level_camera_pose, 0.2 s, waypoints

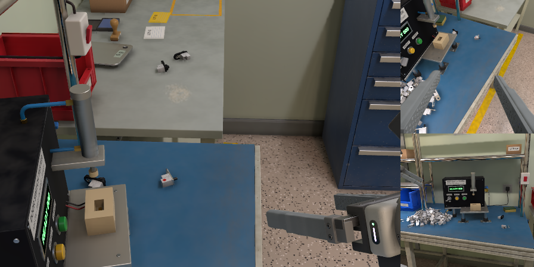R 119 345 370, -42 57 71, 89 13 43, 80. Camera 681, 0 55 83, 100 0 0
R530586343458557571589513543080

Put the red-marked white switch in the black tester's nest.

R530586343458557571589513543040
